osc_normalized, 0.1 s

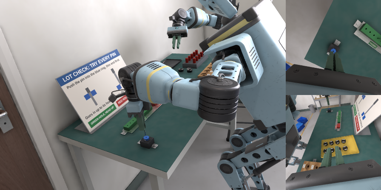R 464 -75 206, -20 74 -64, 96 26 1, 13. L 315 524 88, -1 0 -100, 34 -94 0, 3. Base. Camera -161 1093 575, 56 -71 -44, -82 -55 -16

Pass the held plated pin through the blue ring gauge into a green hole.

[0.000, 0.000, 0.000, 0.000, 0.000, 0.000, 0.76, 0.000, -0.002, -0.035, 0.000, 0.000, 0.000, 0.99, 0.000, 0.000, 0.000]
